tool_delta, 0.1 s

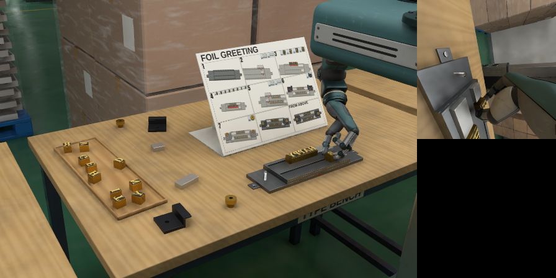R 341 558 1091, -47 79 -39, 63 0 -77, 11, tips 15 28 125, 15 65 125, 7 44 67. Base. Camera 1450, 1 43 90, 100 -1 0

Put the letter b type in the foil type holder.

R504501498500497500489t500506499i501496499m500500500 B500500500
